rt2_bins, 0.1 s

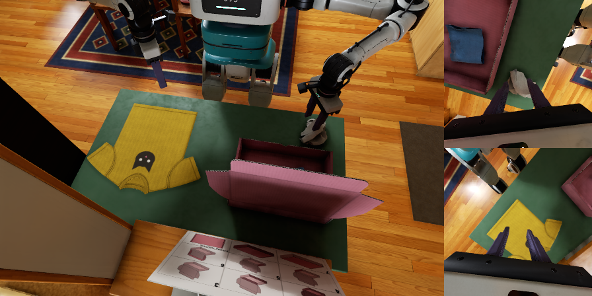R 409 -190 272, 0 0 -100, 82 57 0, 48. L 380 345 125, -2 -1 -100, -87 -49 2, 51. Base. Camera 968 180 903, -46 -15 -87, -22 97 -5

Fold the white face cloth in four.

0 128 128 128 128 128 128 159 131 128 127 125 136 123 166 128 128 128
